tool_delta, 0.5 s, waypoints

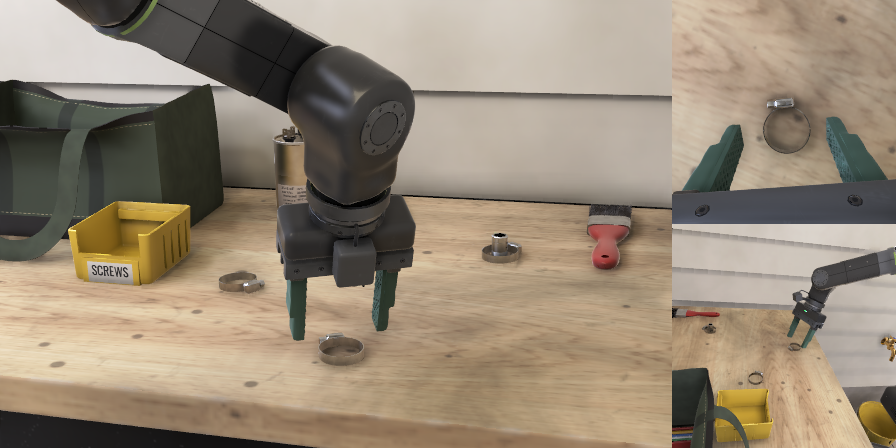R -7 364 883, -8 93 35, 98 0 22, 66. Camera 403, -1 30 96, 100 3 0

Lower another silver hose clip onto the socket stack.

R496501520501500498500
